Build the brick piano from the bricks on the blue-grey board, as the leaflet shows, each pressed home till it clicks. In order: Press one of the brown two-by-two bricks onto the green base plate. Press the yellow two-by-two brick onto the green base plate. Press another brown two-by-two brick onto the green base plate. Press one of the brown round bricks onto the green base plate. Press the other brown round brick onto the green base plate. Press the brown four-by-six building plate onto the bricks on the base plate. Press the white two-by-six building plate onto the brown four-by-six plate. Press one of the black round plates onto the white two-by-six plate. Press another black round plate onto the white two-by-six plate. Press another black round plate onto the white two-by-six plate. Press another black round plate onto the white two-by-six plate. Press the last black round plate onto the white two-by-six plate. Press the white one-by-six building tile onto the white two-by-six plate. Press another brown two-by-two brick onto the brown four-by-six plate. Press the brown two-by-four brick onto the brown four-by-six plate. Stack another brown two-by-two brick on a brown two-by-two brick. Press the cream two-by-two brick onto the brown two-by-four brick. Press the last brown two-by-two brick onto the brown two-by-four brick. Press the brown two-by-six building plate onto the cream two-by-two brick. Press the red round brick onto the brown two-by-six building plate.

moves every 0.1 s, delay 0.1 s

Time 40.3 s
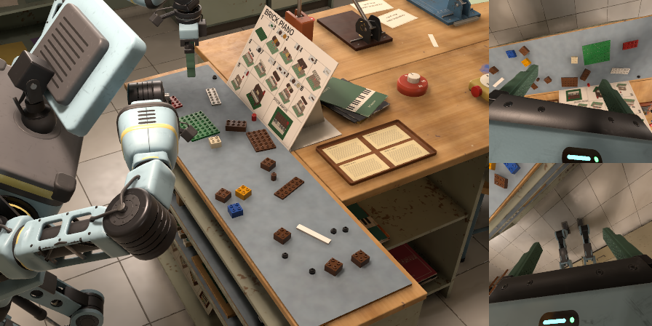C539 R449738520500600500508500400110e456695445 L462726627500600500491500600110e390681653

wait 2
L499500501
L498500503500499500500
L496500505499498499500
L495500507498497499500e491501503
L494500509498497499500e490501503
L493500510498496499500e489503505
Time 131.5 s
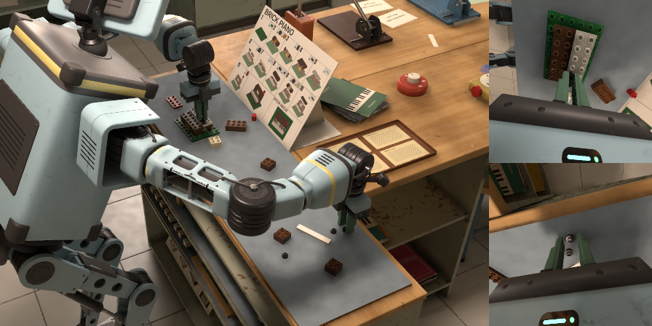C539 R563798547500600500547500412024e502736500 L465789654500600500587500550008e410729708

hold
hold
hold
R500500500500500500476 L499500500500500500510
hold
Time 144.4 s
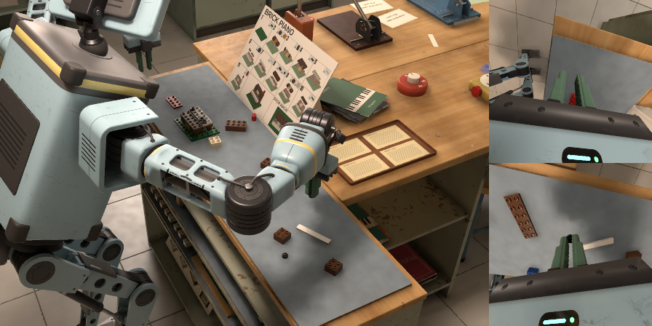C539 R540783565500600500580500439008e502733498 L415782714500600500587500550018e339728726

R467496541500486500500
R468498541500486501500
R468499542501487501500
R467500541501487500500e513501534
R466500542500486500500
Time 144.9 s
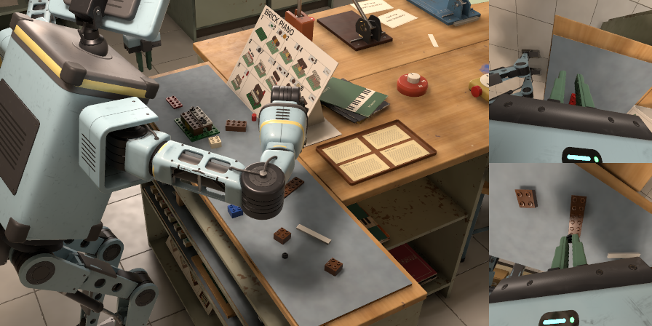C539 R520781590500600500594500465008e510735516 L415782714500600500587500550018e339728726

R467500542500486500500
R467500541500486501500
R468500540500486501500
R468500541500486500500
R467500542501486500500e501499548
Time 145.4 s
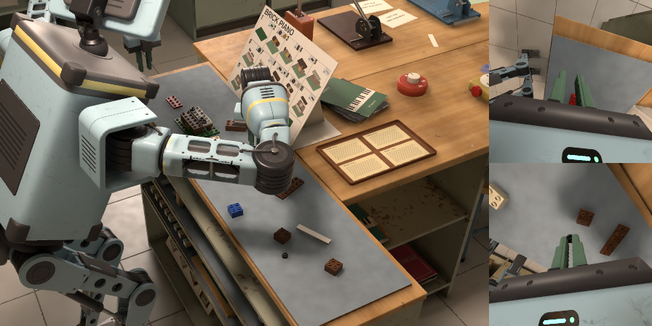C539 R502781612500600499600500491008e515737541 L415782714500600500587500550018e339728726

R467500541501487500500
R468500540501487500500
R467500541502486501500
R468500540503486501500
R467500540503486501500e488499542
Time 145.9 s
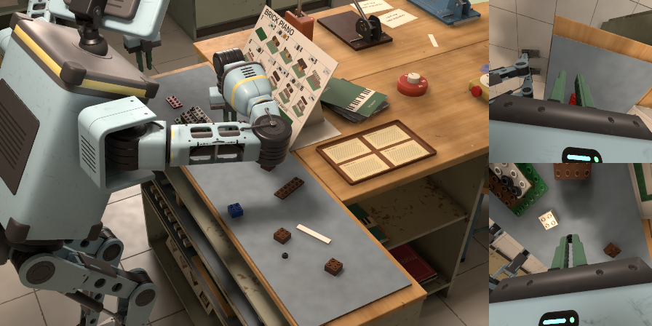C539 R483781635499600501598501517008e512738566 L415782714500600500587500550018e339728726

R468500540503487501500e486498541
R468500541504487501500e483498541
R468501540504486501500
R471502536504487501500
R476506529504490501500
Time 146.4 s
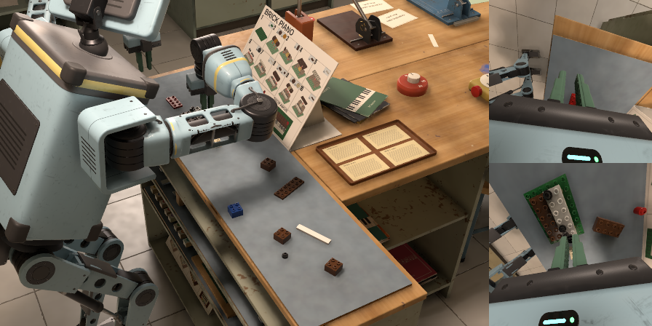C539 R466781657496600506591501542008e502737588 L415782714500600500587500550018e339728726

R484508519503494501500
R493508509503497501500
R498506503
hold
hold
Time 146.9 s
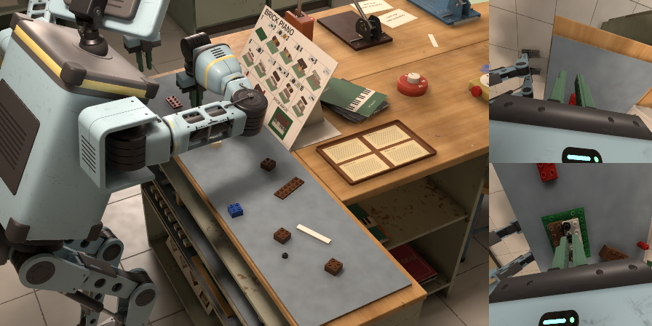C539 R460785664494599511587500549008e500740591 L415782714500600500587500550018e339728726

hold
R500500500
R498502500
R497504500
R498505500
R500505500
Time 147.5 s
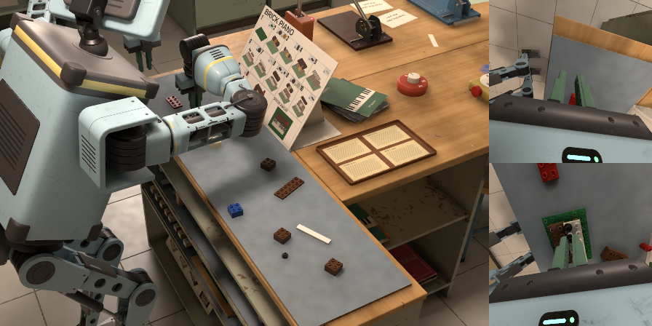C539 R459786664494599511587500549008e499740592 L415782714500600500587500550018e339728726

R500504500
R499503501
R499502502
R499502502498500499500
R499502501493500496500
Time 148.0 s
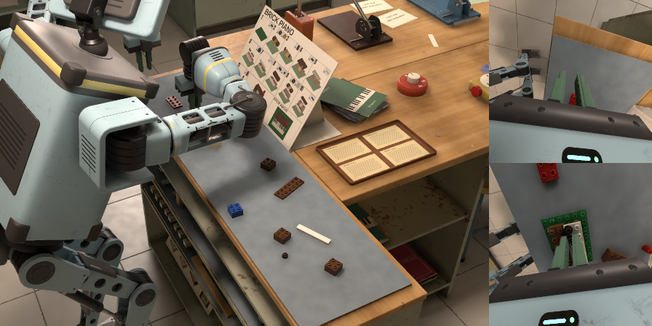C539 R459788665495599509587500549008e498741593 L415782714500600500587500550018e339728726

R499502501490500494500
R500504500
R500506500498500499500
R501507500
R501508500
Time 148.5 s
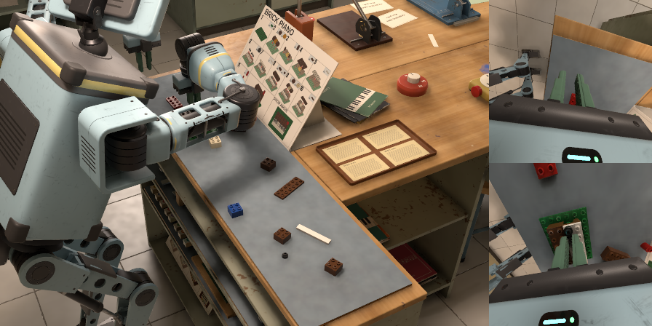C539 R459788665500600500587500549008e495740598 L415782714500600500587500550018e339728726

R501511500
R501500500
hold
hold
hold
hold
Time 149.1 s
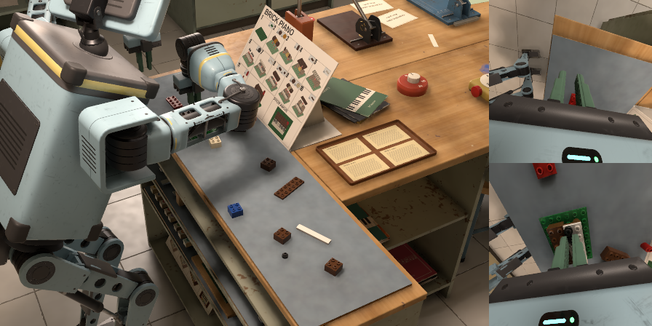C539 R459788665500600500587500549008e495740598 L415782714500600500587500550018e339728726

hold
R500500500500500500515
hold
hold
hold
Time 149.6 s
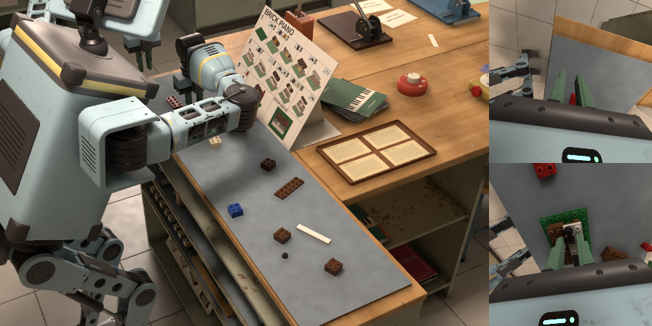C539 R459788665500600500587500549023e495740598 L415782714500600500587500550018e339728726

R501497499
R501490497
R505486488
R512488474501499500500
R518493462
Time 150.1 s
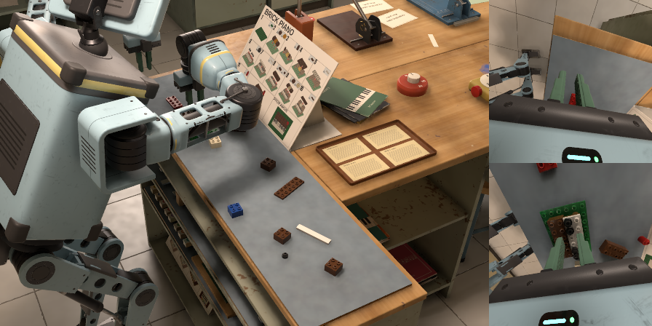C539 R461784659500600501587500550023e499738593 L415782714500600500587500550018e339728726

R521497455
R522499453499499500500e524499456
R522500452
R522500451
R522501451
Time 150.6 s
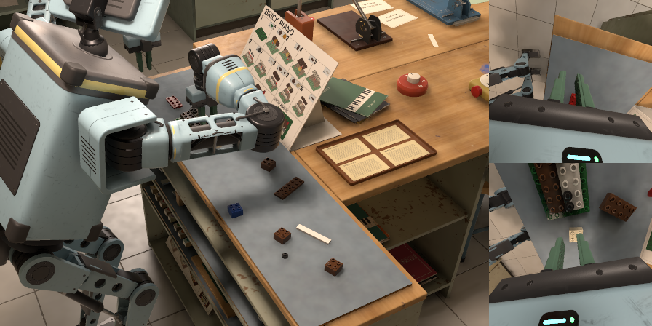C539 R473783634500600501586499551023e511739568 L415782714500600500587500550018e339728726

R522500452499499500500
R522500452
R522500451e504496442
R522500451500499501500e499495441
R522500452e494495442
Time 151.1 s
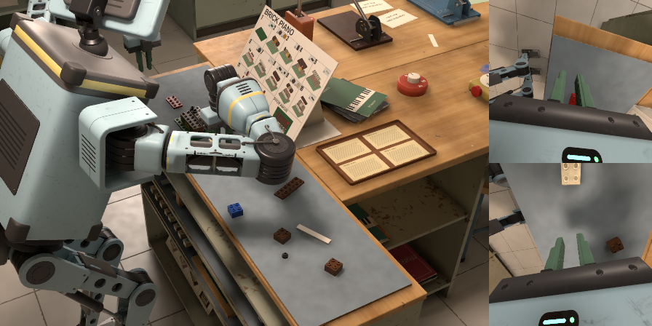C539 R485783607500600501585499552023e515738536 L415782714500600500587500550018e339728726

R522501452499499500500
R522500452
R522500452
R523500451500499500500
R522500452
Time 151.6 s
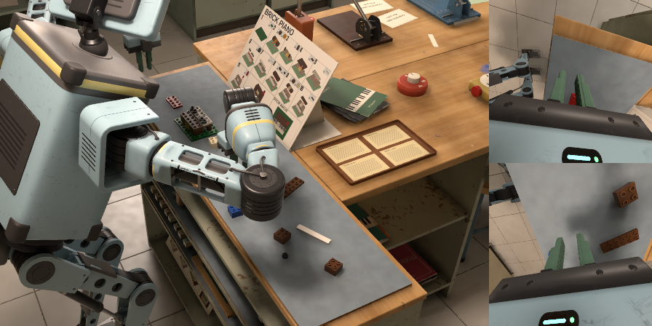C539 R497783581500600501585499553023e505735504 L415782714500600500587500550018e339728726

R522500451
R522500452
R522500452499499500500
R522500452
R523501451500499500500
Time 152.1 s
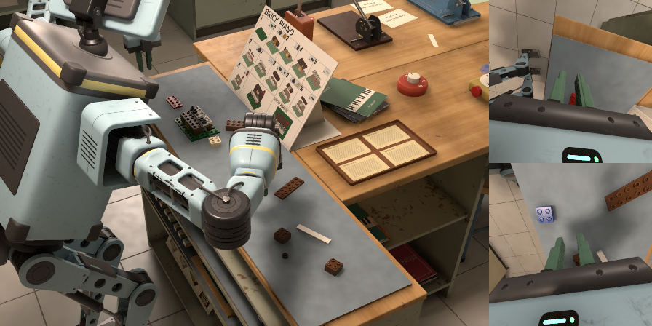C539 R509783554500600500584500555023e486729481 L415782714500600500587500550018e339728726

R523502451e468491476
R522504452e471493481
R521508454500499500500e475494485
R518512459e481497489
R514516469e487497493
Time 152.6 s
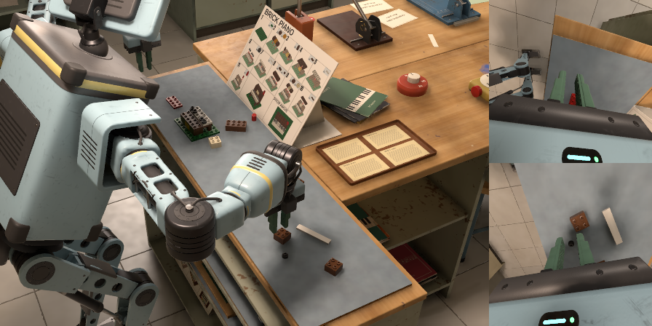C539 R521786529499600501583500556023e471725470 L415782714500600500587500550018e339728726

R509516481499500499500e493498496
R503513491
R501506499
hold
hold
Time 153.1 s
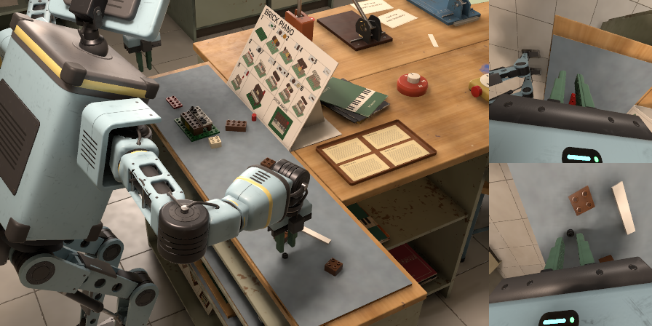C539 R523792524500600500583500556023e470724470 L415782714500600500587500550018e339728726

R500500500
hold
R500502500
R500507499
R500511499
R500512500
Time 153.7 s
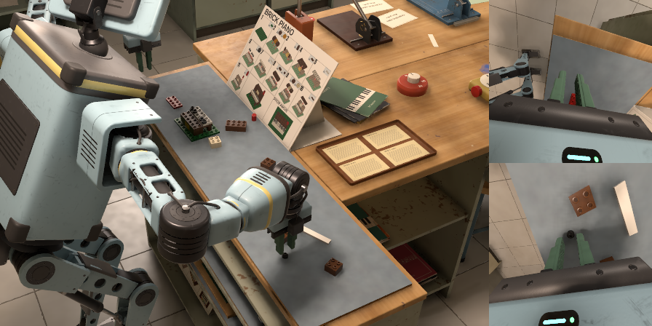C539 R523794524500600500583500556023e470724470 L415782714500600500587500550018e339728726

R500510500
R500507500
R500504500
hold
hold
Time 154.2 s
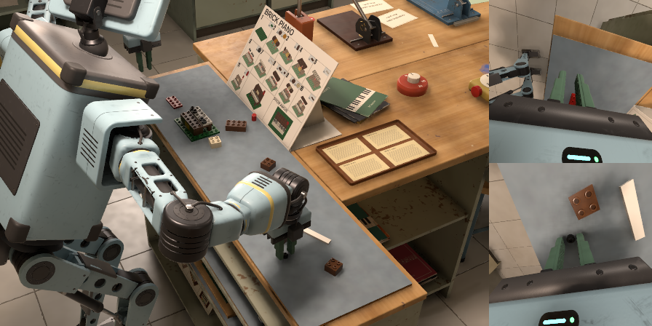C539 R523798524500600500583500556023e471725470 L415782714500600500587500550018e339728726

hold
R500499500500500500477
hold
R500500500
hold
R500496501
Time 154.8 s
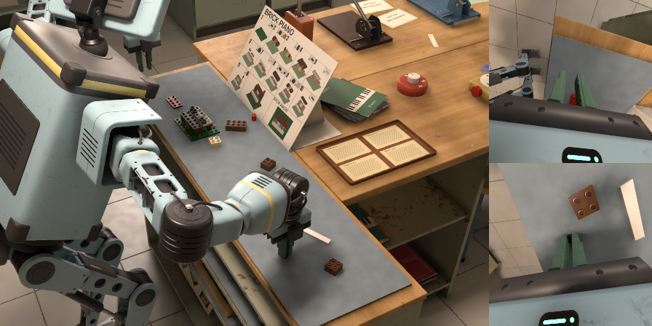C539 R523798524500600500583500556008e471725470 L415782714500600500587500550018e339728726

R499489502
R496480508
R491474519
R487475530
R483480539
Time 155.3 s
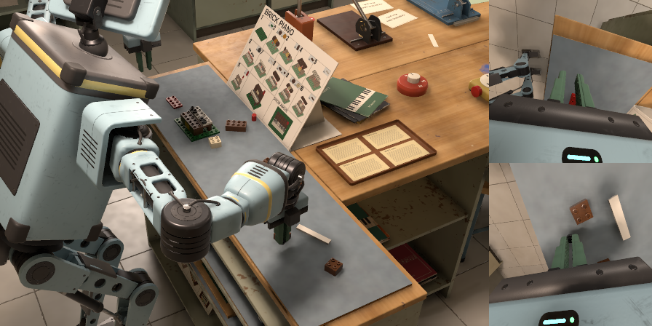C539 R520787531500600500583500556008e472725471 L415782714500600500587500550018e339728726

R481485545500501501500
R479489547
R479493547501501500500
R479495548
R478497548500501500500
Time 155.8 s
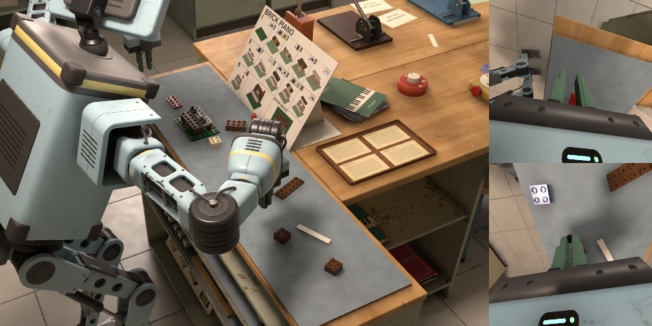C539 R510782554500600500584499554008e484728479 L415782714500600500587500550018e339728726

R479498548e537509540
R479499548
R479499548
R478500547501501501500
R479500547
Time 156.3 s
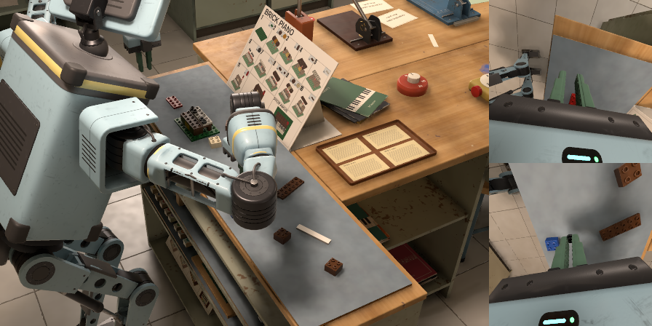C539 R497781583500600500585500553008e507734507 L415782714500600500587500550018e339728726

R479500547500501500500
R478500548
R478500548
R479500547501501500500e506502557
R479500547e502499555
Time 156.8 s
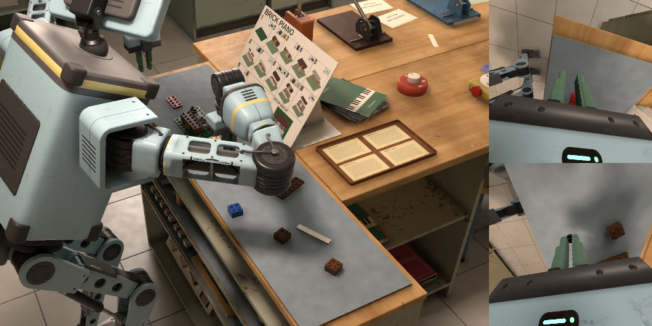C539 R486781606500600499585500552008e514738533 L415782714500600500587500550018e339728726

R478500548e499500554
R478501547502501501500e495502551
R479500546503501501500
R480499546503501501500
R480499547503501502500
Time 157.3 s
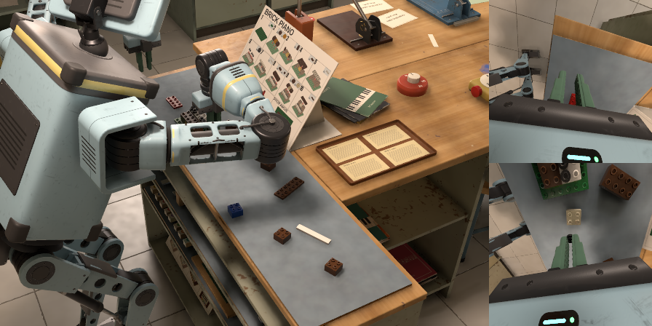C539 R474781632499600502586500551008e513738562 L415782714500600500587500550018e339728726

R479500547504500502500
R479502546504500501500
R481504541503501501500e483499534
R485506534503501502500
R491507523504500502500
